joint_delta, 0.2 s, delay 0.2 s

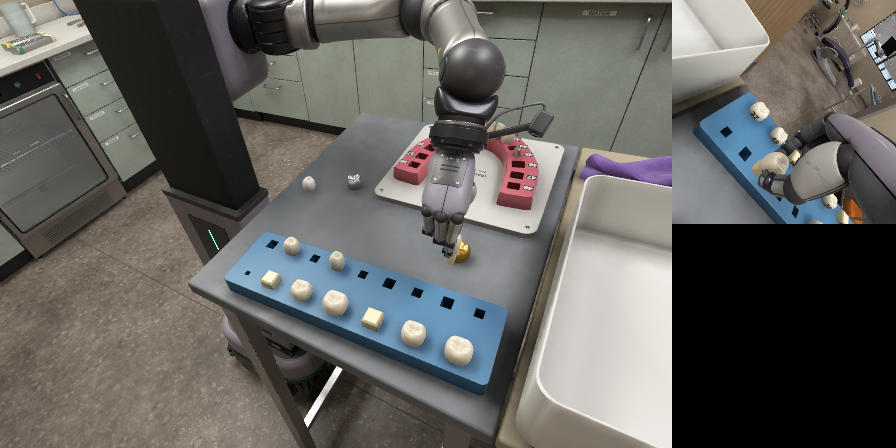R joints 93 69 -95 85 75 -58 23, -206 -608 110, 0 0 -100, -99 -11 0, 9, tips 13 23 104, 13 53 105, 5 37 55, -8 34 49. Torso joints 778. Base. Camera -553 -708 477, 58 46 -67, 52 -84 -13

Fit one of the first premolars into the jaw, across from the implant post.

R518252479770602526267491t501513496i502488496m500500498r500501498 T499 B500500500
